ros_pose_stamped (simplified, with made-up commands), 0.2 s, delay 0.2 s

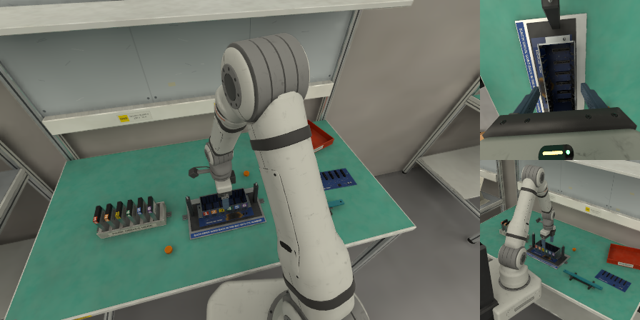R 466 183 96, -1 0 -100, 98 19 -1, 82. Base. Camera 4 146 775, 68 -4 -73, -5 -100 0
pose: {position: {x: 0.4657, y: 0.1830, z: 0.0957}, orientation: {x: -0.636, y: -0.772, z: 0.003, w: 0.003}}
gripper: {position: 0.0815}
base: {forward: 0.0000, left: 0.0000, turn_left: 0.000}

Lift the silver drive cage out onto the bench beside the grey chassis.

pose: {position: {x: 0.4655, y: 0.1837, z: 0.0934}, orientation: {x: -0.636, y: -0.771, z: 0.003, w: 0.002}}
